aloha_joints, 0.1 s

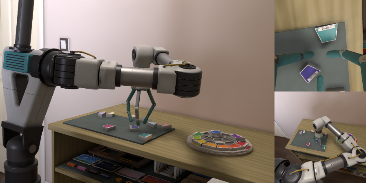R joints 92 63 -78 117 -89 98 91, 442 -233 69, 0 -1 -100, -79 61 -1, 49, tips 0 -22 199, 20 11 199, -41 24 199. Torso joints 257. Base. Camera -776 -1072 494, 80 56 -19, 58 -81 4
[1.602, 1.099, -1.354, 2.044, -1.556, 1.718, 1.596, 0.28, 0.000, -0.022, 0.199, 0.020, 0.011, 0.199, -0.041, 0.024, 0.199, 0.257, 0.000, 0.000, 0.000]

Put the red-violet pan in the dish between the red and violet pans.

[1.595, 0.922, -1.362, 2.095, -1.561, 1.714, 1.753, 0.28, 0.000, -0.023, 0.199, 0.020, 0.011, 0.199, -0.041, 0.023, 0.199, 0.257, 0.000, 0.000, 0.000]
